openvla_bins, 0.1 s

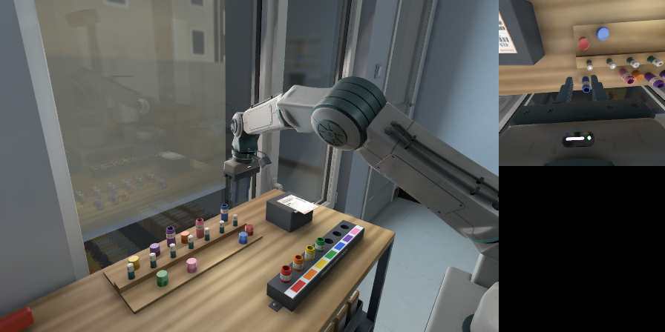R -29 92 857, -10 92 39, -67 23 -70, 34. Base. Camera 485, 2 -94 -33

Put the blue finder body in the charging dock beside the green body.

117 130 137 128 128 128 80 128 128 128
